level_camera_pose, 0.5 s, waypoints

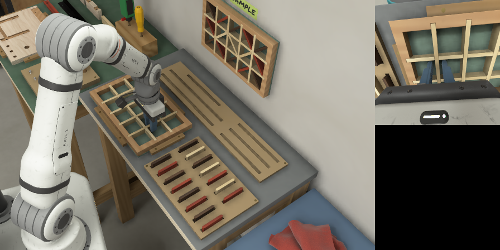R -112 1034 914, 0 100 0, -58 0 82, 20. Camera 1049, 0 75 66, 100 0 0
R472758478500600500442500582020

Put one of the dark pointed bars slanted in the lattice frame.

R475751476
